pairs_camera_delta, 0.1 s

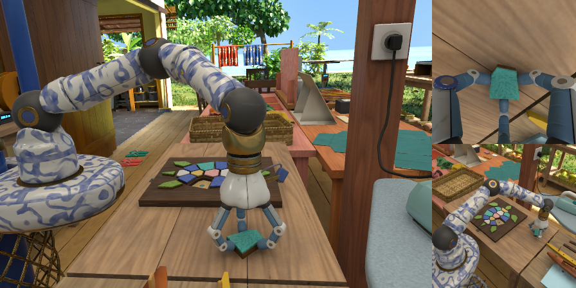R 54 185 563, 4 96 28, 4 28 -96, 49, tips 0 -32 134, 28 17 134, -28 16 134. Base. Camera 348, -4 -96 -28

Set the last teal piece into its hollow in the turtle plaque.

position x=+0 y=+0 z=+0 grip=-17 thumb thumb_x=+0 thumb_y=+2 thumb_z=-1 index index_x=-6 index_y=-4 index_z=-3 middle middle_x=+7 middle_y=-4 middle_z=-3 | base forward=+0 left=+0 turn_left=+0.0
